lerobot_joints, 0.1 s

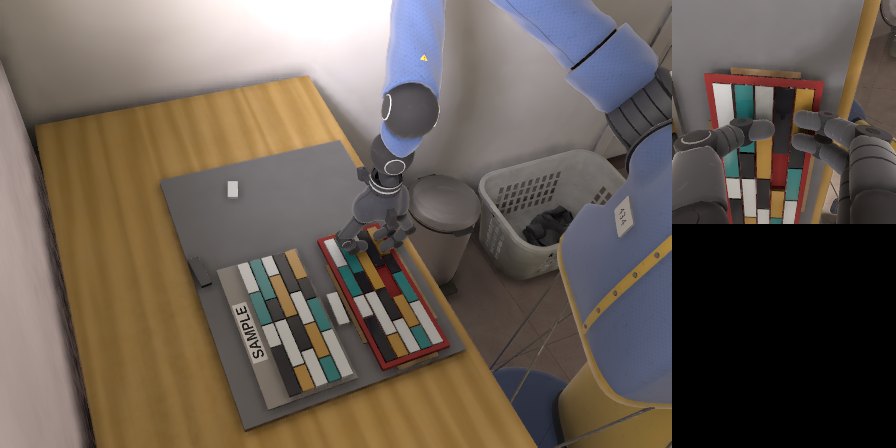R joints 119 36 -120 133 -66 9 -19, 555 -150 30, -1 -1 -100, -93 -38 1, 21, tips 0 -23 159, 15 21 160, -15 21 160. Torso joints 595. Base. Camera 742 637 1033, -9 -64 -76, -100 3 9
{"j1.pos": 119.2, "j2.pos": 35.5, "j3.pos": -119.6, "j4.pos": 133.3, "j5.pos": -66.4, "j6.pos": 9.5, "j7.pos": -18.6, "grip.pos": 14, "thumb_x.pos": 0.0, "thumb_y.pos": -22.9, "thumb_z.pos": 158.7, "index_x.pos": 15.2, "index_y.pos": 20.6, "index_z.pos": 160.5, "middle_x.pos": -15.2, "middle_y.pos": 20.6, "middle_z.pos": 160.4, "t1.pos": 595.2, "forward.pos": 0.0, "left.pos": 0.0, "turn_left.pos": 0.0}

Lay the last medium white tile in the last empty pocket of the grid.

{"j1.pos": 120.0, "j2.pos": 35.6, "j3.pos": -118.9, "j4.pos": 133.2, "j5.pos": -66.7, "j6.pos": 10.7, "j7.pos": -19.0, "grip.pos": 31, "thumb_x.pos": 0.0, "thumb_y.pos": -35.8, "thumb_z.pos": 158.8, "index_x.pos": 15.2, "index_y.pos": 34.1, "index_z.pos": 160.5, "middle_x.pos": -15.2, "middle_y.pos": 34.1, "middle_z.pos": 160.3, "t1.pos": 595.3, "forward.pos": 0.0, "left.pos": 0.0, "turn_left.pos": 0.0}
